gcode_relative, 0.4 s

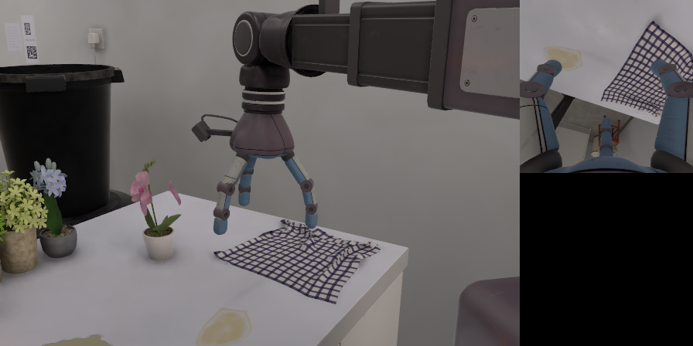R 613 236 1102, -4 5 -100, 60 -80 -6, 137, tips 0 -77 147, 66 38 147, -66 38 147. Camera -77 369 1367, 94 -18 -28, -19 -98 0

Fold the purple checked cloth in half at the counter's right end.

G91 G1 X-0.2 Y0.1 Z-39.8 A-0.1 B-0.1 C0.0 S136.9
